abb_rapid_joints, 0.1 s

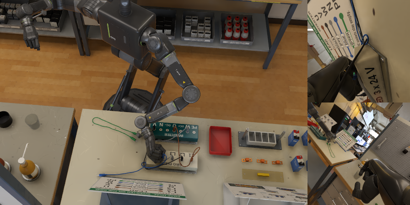R joints -14 67 37 113 118 -71 -43, 357 -353 252, 24 35 -91, 52 74 42, 10, tips 18 29 106, 17 65 108, 6 43 74, -10 40 66, -22 39 60. L joints 34 64 -62 100 -14 -93 37, 422 559 64, -16 93 -33, -97 -21 -11, 0, tips 14 -36 105, 19 -56 108, 7 -45 62, -10 -43 56, -22 -42 51. Torso joints 368. Base. Camera 1025 894 1716, -44 -30 -85, -57 82 1
T_ROB_R: MoveAbsJ [-14.2,67.0,36.8,112.6,118.1,-70.6,-42.7], vmax, fine, tool0;
T_ROB_R: g_MoveTo 10.4;
T_ROB_R: Set_thumb [17.7,28.7,106.1];
T_ROB_R: Set_index [17.5,65.0,107.9];
T_ROB_R: Set_middle [6.3,43.3,73.8];
T_ROB_R: Set_ring [-9.7,40.0,66.2];
T_ROB_R: Set_little [-21.7,38.6,59.9];
T_ROB_L: MoveAbsJ [33.6,63.5,-61.8,99.7,-14.2,-92.6,37.1], vmax, fine, tool0;
T_ROB_L: g_MoveTo 0.2;
T_ROB_L: Set_thumb [14.1,-35.7,105.5];
T_ROB_L: Set_index [18.5,-56.4,107.9];
T_ROB_L: Set_middle [6.6,-45.4,62.2];
T_ROB_L: Set_ring [-10.0,-43.1,55.7];
T_ROB_L: Set_little [-21.7,-41.6,50.6];
Set_torso [368.3];
Set_base [0.0,0.0,0.0];

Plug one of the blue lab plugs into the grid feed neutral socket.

T_ROB_R: Set_thumb [17.3,28.7,106.2];
T_ROB_R: Set_index [17.9,65.0,107.5];
T_ROB_R: Set_middle [6.2,43.4,74.1];
T_ROB_R: Set_ring [-9.8,40.1,65.6];
T_ROB_R: Set_little [-21.5,38.6,60.0];
T_ROB_L: MoveAbsJ [33.7,63.4,-61.8,99.5,-14.3,-92.6,36.8], vmax, fine, tool0;
T_ROB_L: g_MoveTo 0.0;
T_ROB_L: Set_thumb [19.2,-52.6,95.8];
T_ROB_L: Set_index [22.4,-39.5,96.9];
T_ROB_L: Set_middle [6.6,-44.6,62.8];
T_ROB_L: Set_ring [-10.2,-43.3,55.6];
T_ROB_L: Set_little [-21.1,-41.1,50.9];
